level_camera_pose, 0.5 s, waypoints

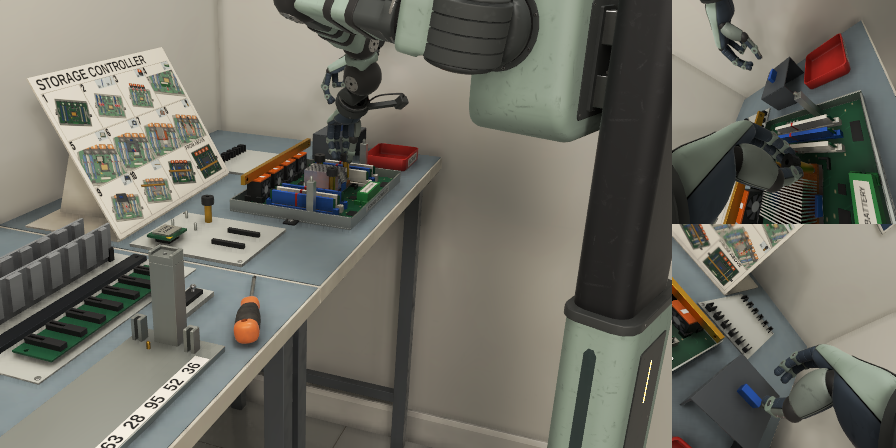R 17 344 1708, 0 100 1, -94 -1 35, 28, tips 13 19 104, 20 60 106, 5 59 105, -8 34 55. L 32 410 1468, 1 100 -1, 37 -1 -93, 13, tips 13 -26 105, 17 -52 106, 2 -52 105, -11 -46 102. Base. Camera 481, 1 36 93, 100 -2 0
R504586677500600501406499535028t500500500i500500500m500500500r500500500 L508602617501600499537499407013t500500500i500500500m500500500r500500500 B500500500

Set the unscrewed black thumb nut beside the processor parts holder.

R504586677500600501406499535029 L508602617501600500573499432000t502480493i499513495m501506497
